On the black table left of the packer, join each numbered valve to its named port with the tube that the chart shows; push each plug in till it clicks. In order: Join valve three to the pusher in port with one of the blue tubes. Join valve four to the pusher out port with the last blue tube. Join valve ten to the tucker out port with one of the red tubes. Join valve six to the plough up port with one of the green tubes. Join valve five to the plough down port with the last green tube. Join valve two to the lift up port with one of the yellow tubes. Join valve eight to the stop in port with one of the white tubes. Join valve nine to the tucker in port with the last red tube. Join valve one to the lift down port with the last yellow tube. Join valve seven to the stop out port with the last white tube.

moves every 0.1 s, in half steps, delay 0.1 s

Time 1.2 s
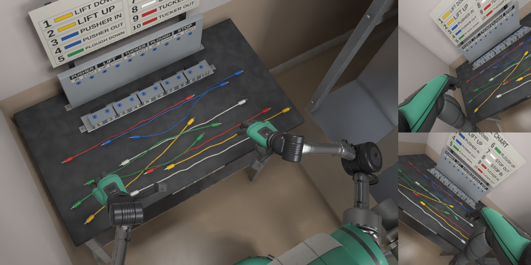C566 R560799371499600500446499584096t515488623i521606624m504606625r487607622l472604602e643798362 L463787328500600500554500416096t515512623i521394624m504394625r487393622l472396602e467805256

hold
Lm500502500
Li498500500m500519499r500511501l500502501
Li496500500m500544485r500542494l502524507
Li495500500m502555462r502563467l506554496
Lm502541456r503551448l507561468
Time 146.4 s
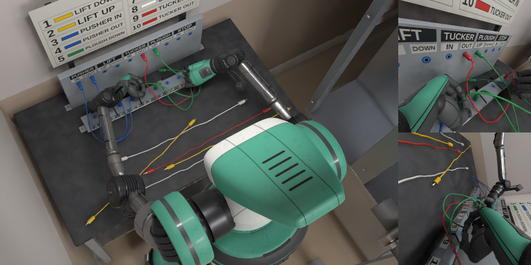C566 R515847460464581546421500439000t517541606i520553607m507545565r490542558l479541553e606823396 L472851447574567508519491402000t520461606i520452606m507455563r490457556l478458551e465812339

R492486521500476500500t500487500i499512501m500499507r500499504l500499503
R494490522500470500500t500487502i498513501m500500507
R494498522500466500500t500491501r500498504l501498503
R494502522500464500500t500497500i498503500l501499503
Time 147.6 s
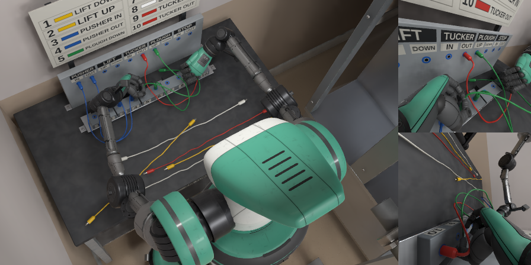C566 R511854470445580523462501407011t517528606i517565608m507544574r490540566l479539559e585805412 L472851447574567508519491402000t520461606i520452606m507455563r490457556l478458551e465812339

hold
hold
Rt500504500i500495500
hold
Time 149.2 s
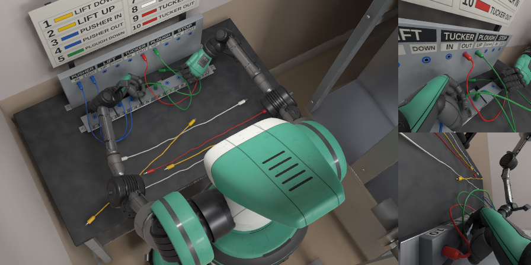C566 R511854470446581524462501408000t517537607i519552609m507544574r490540566l479539559e585805412 L472851447574567508519491402000t520461606i520452606m507455563r490457556l478458551e465812339

Rt502514491i503486490m500500498r500500498l500501498
Rt504521484i505479483m500500497r500500497l501500497
Rt504524483i505478482m500500497l501501497
Rt503520487i504482486m500500497r500500497l501501497
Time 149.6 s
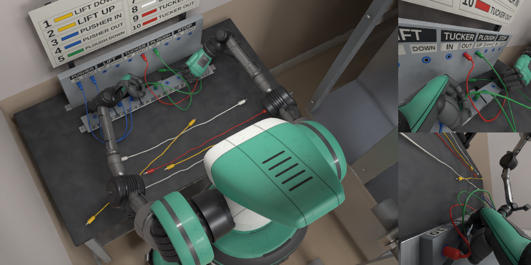C566 R511855470446581524462502408000t518540605i520548606m507544571r490540563l479539557e585805412 L472851447574567508519491402000t520461606i520452606m507455563r490457556l478458551e465812339

R500498500t502515492i503487491m500500497r500500497
R500490500t501510495i502490494m500500497l500500498
R501482498m500500497r500500497l500500498
R500474496m500500497l500500498
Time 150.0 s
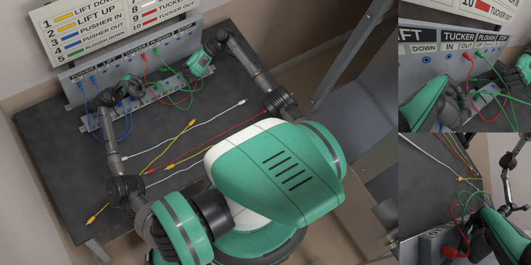C566 R511853469446581523462501407000t518539606i520549607m507544568r490540561l479540554e585806412 L472851447574567508519491402000t520461606i520452606m507455563r490457556l478458551e465812339

R502470492t501511494m500500497r500501497l500501498
R503466488m500500497l500501498
R502472489
R500486496m500501498r499501499l500501499
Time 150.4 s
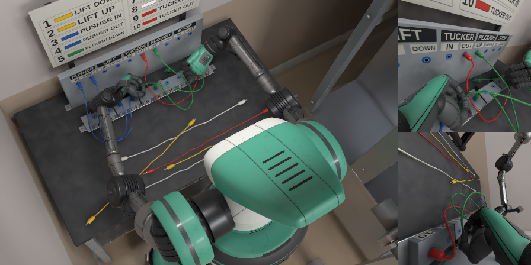C566 R511846467446580524462501408000t518539606i520549607m507544564r490541557l479541552e589807411 L472851447574567508519491402000t520461606i520452606m507455563r490457556l478458551e465812339

hold
hold
Rr500501499
hold
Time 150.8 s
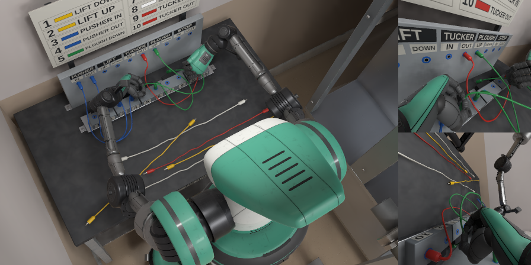C566 R511845467446581523462501407000t518539606i520549607m507545563r490542556l478542551e590808411 L472851447574567508519491402000t520461606i520452606m507455563r490457556l478458551e465812339

Rr500501499
R500496500
R502472497
R508446491
R517430480
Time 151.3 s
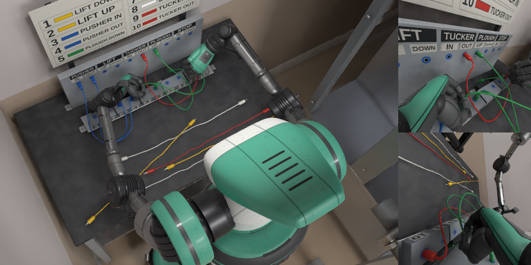C566 R512841466446581524462501407000t518539606i520549607m507545563r490543556l478542551e590808411 L472851447574567508519491402000t520461606i520452606m507455563r490457556l478458551e465812339

R525426468
R535436456t502514492i503488491
R543450446t502516490i503486489
R551468437t503518489i504484488
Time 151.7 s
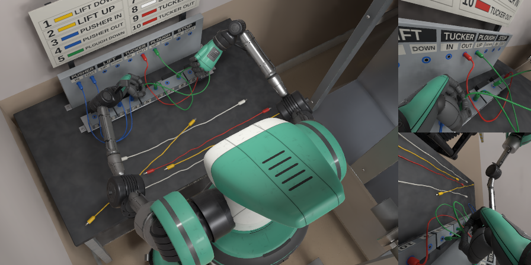C566 R519827458446580524462502408000t518539606i520549607m507545563r490543556l478542551e599810410 L472851447574567508519491402000t520461606i520452606m507455563r490457556l478458551e465812339

R553482436497502501500t503520487i504483486
R546494448497514501500t503522485i505481484
R534500462497526501500t503523484i505480483
R524502475497534501500
